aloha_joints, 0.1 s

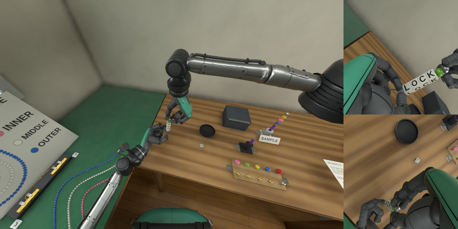R joints 100 26 -90 101 91 -94 160, 453 5 943, -5 55 -84, 7 -83 -55, 8, tips 15 34 125, 24 54 126, 6 58 126, -10 41 66, -21 39 59. L joints -10 13 -16 112 93 -19 4, 452 14 857, 26 -97 0, -97 -26 1, 0, tips 18 -36 106, 19 -56 108, 6 -45 64, -10 -43 57, -22 -41 52. Torso joints 230. Base. Head 0 38. Camera 147 0 1282, 69 0 -72, 0 -100 0
[-0.173, 0.226, -0.274, 1.957, 1.625, -0.327, 0.076, 0.00, 0.018, -0.036, 0.106, 0.019, -0.056, 0.108, 0.006, -0.045, 0.064, -0.010, -0.043, 0.057, -0.022, -0.041, 0.052, 1.752, 0.460, -1.569, 1.764, 1.587, -1.644, 2.784, 0.08, 0.015, 0.034, 0.125, 0.024, 0.054, 0.126, 0.006, 0.058, 0.126, -0.010, 0.041, 0.066, -0.021, 0.039, 0.059, 0.230, 0.000, 0.000, 0.000, 0.001, 0.663]

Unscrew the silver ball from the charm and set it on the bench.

[-0.173, 0.226, -0.274, 1.957, 1.624, -0.327, 0.076, 0.00, 0.018, -0.040, 0.104, 0.020, -0.052, 0.106, 0.006, -0.045, 0.064, -0.010, -0.043, 0.057, -0.022, -0.041, 0.052, 1.752, 0.460, -1.569, 1.764, 1.586, -1.644, 2.785, 0.00, 0.016, 0.044, 0.123, 0.024, 0.054, 0.125, 0.006, 0.053, 0.125, -0.010, 0.041, 0.063, -0.021, 0.040, 0.057, 0.230, 0.000, 0.000, 0.000, 0.002, 0.663]
